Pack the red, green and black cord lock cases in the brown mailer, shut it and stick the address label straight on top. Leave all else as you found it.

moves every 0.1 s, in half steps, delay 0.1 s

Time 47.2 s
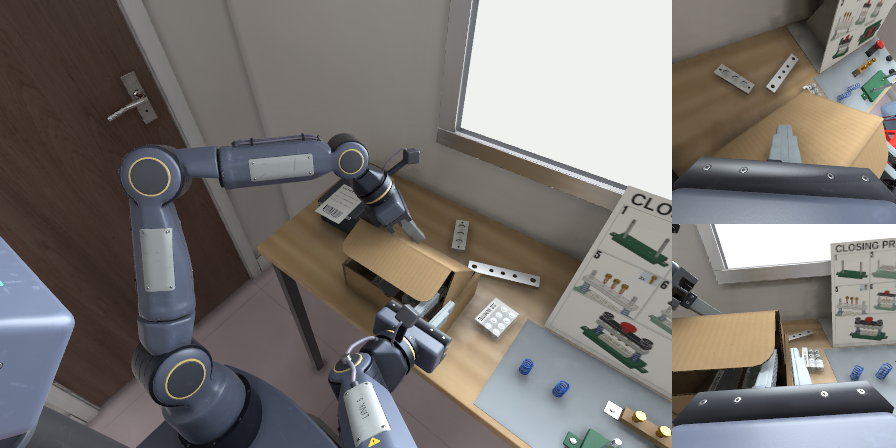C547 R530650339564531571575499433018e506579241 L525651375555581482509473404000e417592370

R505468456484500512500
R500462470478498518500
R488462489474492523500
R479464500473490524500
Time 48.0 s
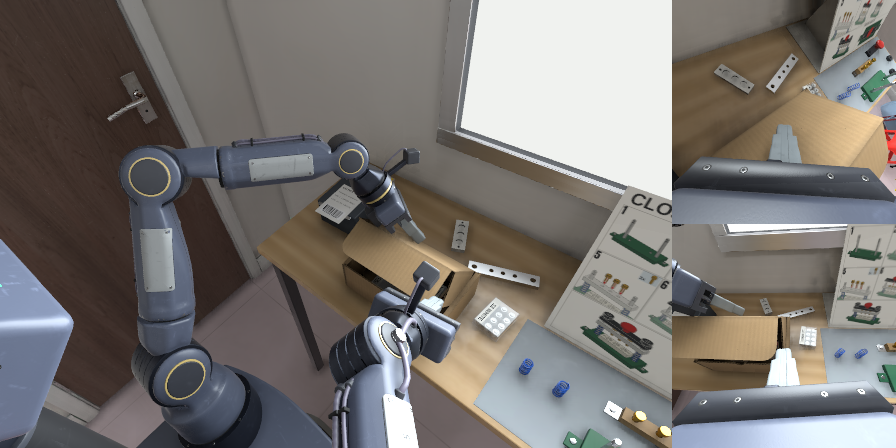C547 R523637332543566562583499444000e500584219 L525651375555581482509473404000e417592370

R446498551484458509500
R446502551490456505500
R448504552499454501500
R451502552503456500500
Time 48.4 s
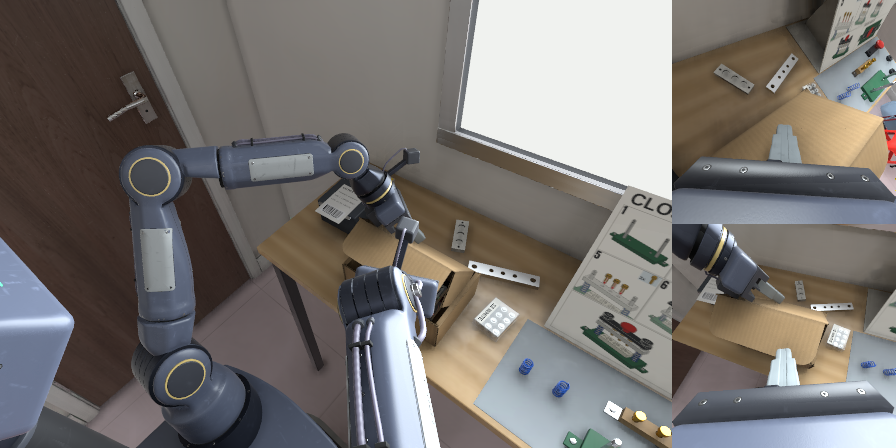C547 R512637343519577561596499471000e503581230 L525651375555581482509473404000e417592370

R463500539504466498500
R473502527506474500500
R487506515503486500500
R496514507
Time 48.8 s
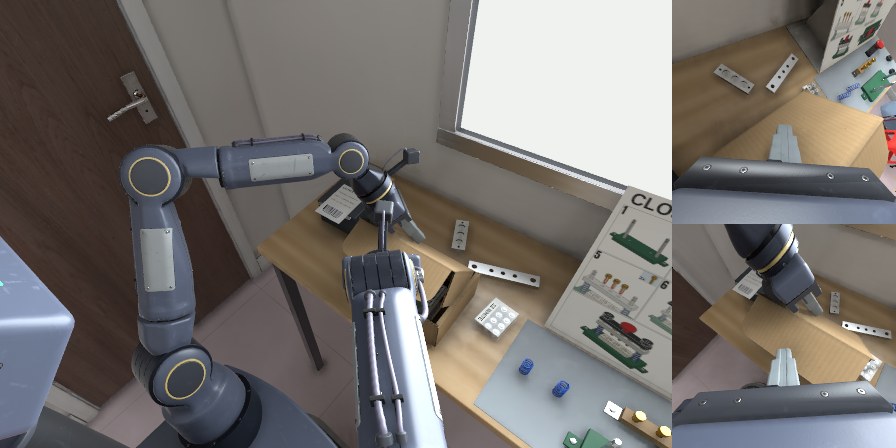C547 R504637352502576565600500497000e504579236 L525651375555581482509473404000e417592370

R503526505 L497502497
R507536504 L496502496
R507540507 L496504496
R509540508 L496504496
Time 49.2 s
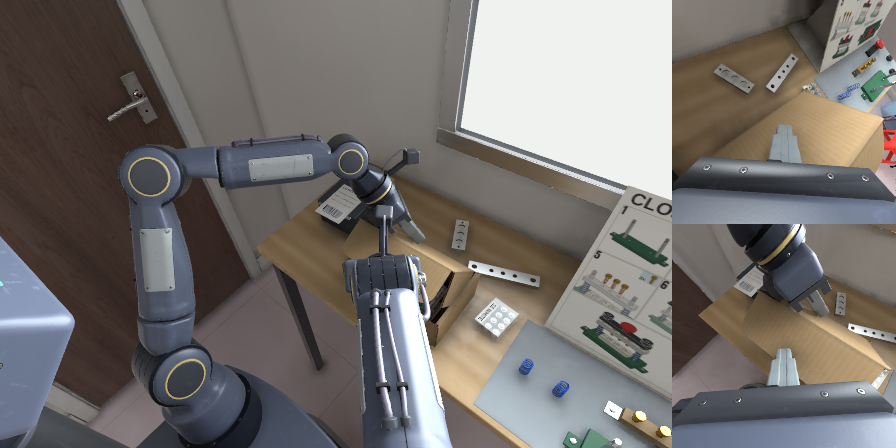C547 R504643354501576565600500499000e505579239 L525651375555581482509473404000e417592370

R510536509 L496504496
R513532512500500500500 L496504496
R513526512 L494504495
R512524511 L494506495
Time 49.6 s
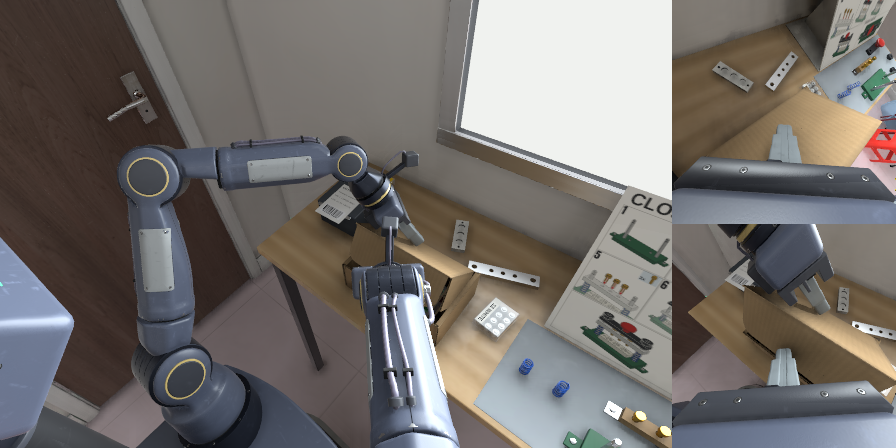C547 R507650356501575566600500499000e506578244 L525651374555581482509473404000e416591370

R509524508 L494506492
R504524504 L492508491
R498522496 L492510491
R494520492 L492510491
